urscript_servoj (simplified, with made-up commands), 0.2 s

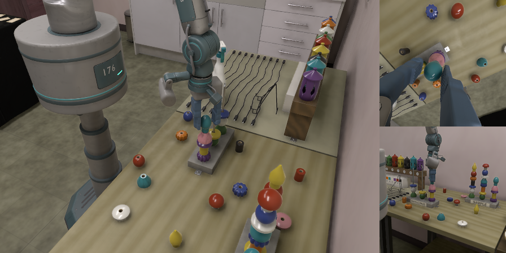R joints 6 52 109 1 19 -142, 538 -55 185, 0 0 -100, -71 -70 0, 44. Torso joints 412. Base. Camera 829 -688 731, -36 69 -62, 89 46 0
servoj([0.1104, 0.9105, 1.8937, 0.0119, 0.3311, -2.4716])
rq_move(131)
set_torso([0.412])
set_base([0.000, 0.000, 0.0000])

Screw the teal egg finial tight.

servoj([0.1171, 0.9150, 1.8748, 0.0052, 0.3444, -2.8192])
set_base([0.000, 0.000, 0.0001])
